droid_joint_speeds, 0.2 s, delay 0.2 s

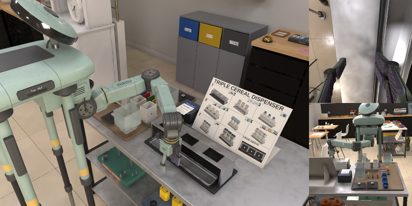R joints 15 98 87 112 81 90 145, 373 -434 39, -1 0 -100, 100 -3 -1, 64. Torso joints 611. Base. Camera -250 -960 892, 59 59 -54, 71 -71 0

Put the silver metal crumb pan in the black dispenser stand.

[-0.04, 0.06, 0.08, -0.03, 0.15, 0.01, 0.04, 0.47, 0.000, 0.000, 0.000, 0.00]
